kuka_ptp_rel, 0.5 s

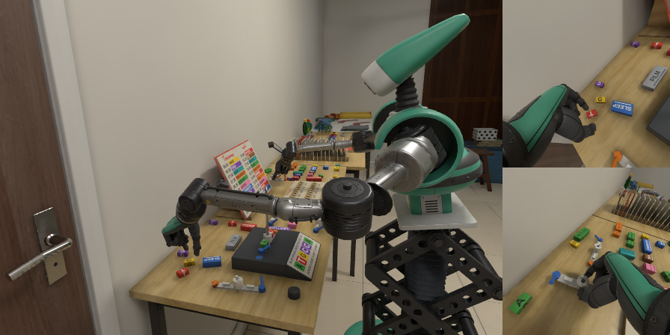R joints 51 61 -47 81 -153 69 -66, 616 -515 37, 44 6 -90, 12 -99 0, 10, tips 15 29 124, 15 64 125, 7 44 71, -10 40 63, -21 39 57. L joints 69 61 -55 70 95 -60 -19, 612 380 92, -7 -16 -98, -93 38 1, 17, tips 15 -24 124, 15 -70 125, 6 -43 74, -10 -40 66, -21 -39 60. Torso joints 213. Base. Camera 182 1073 519, 32 -91 -25, -95 -32 -4

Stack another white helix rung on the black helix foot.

R: PTP_REL {A1 7.98, A2 9.28, A3 5.43, A4 7.19, A5 16.07, A6 0.87, A7 -22.68}
R: GRIP(0.0)
R: SET_thumb({thumb_x -0.2, thumb_y 1.4, thumb_z 0.0})
R: SET_middle({middle_x 0.1, middle_y 0.3, middle_z -4.8})
R: SET_ring({ring_x 0.1, ring_y 0.2, ring_z -3.3})
R: SET_little({little_x -0.6, little_y 0.1, little_z -2.9})
L: PTP_REL {A1 3.53, A2 -9.36, A3 1.18, A4 -18.75, A5 1.98, A6 -4.41, A7 -14.75}
L: GRIP(17.4)
